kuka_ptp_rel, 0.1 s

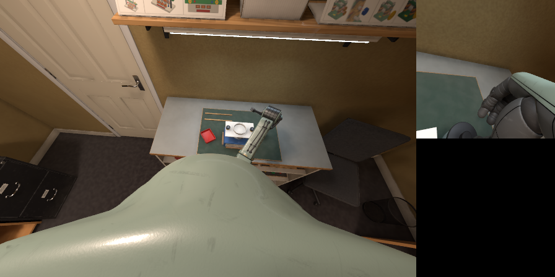R joints 33 21 92 -8 -76 12, 611 -349 169, 0 0 -100, 70 -71 0, 30, tips 20 32 149, 31 81 150, 8 81 150, -13 48 79. Torso joints 833. Camera 95 2 915, 47 2 -88, 4 -100 0

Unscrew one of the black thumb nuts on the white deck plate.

PTP_REL {A1 -2.12, A2 -0.37, A3 3.02, A4 -2.89, A5 -3.46, A6 3.93}
GRIP(29.6)
SET_thumb({thumb_x 0.1, thumb_y -3.5, thumb_z 1.3})
SET_index({index_x 1.0, index_y 1.0, index_z 1.0})
SET_middle({middle_x 1.0, middle_y 2.2, middle_z 0.7})
